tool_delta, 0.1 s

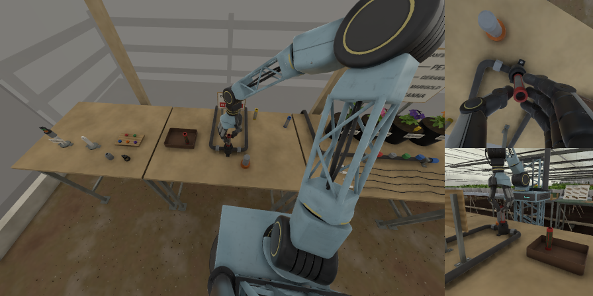R 40 668 571, -6 100 -2, -96 -6 -27, 20, tips 0 -21 175, 30 15 177, 0 22 179, -30 15 176. Camera 817, 0 81 59, 100 0 0

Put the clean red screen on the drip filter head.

R500500506500500500485t500506498i500500500m500490497r500500500
